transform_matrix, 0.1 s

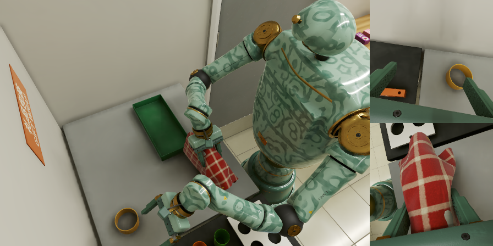R 381 25 150, -14 39 -91, 99 10 -11, 59. L 656 203 184, 71 2 -70, 3 -100 0, 110. Base. Camera 661 468 1026, -22 -57 -79, -94 35 1
right matrix: -0.052 0.989 -0.141 0.381 0.914 0.104 0.391 0.025 0.401 -0.108 -0.909 0.150; gripper: 0.059
left matrix: 0.700 0.034 0.714 0.656 0.027 -0.999 0.021 0.203 0.714 0.005 -0.700 0.184; gripper: 0.110
base: 0.000 0.000 0.000

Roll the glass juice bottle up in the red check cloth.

right matrix: -0.018 0.972 -0.233 0.343 0.918 0.108 0.381 0.019 0.395 -0.207 -0.895 0.177; gripper: 0.049
left matrix: 0.705 0.049 0.708 0.655 0.033 -0.999 0.035 0.205 0.709 -0.001 -0.706 0.185
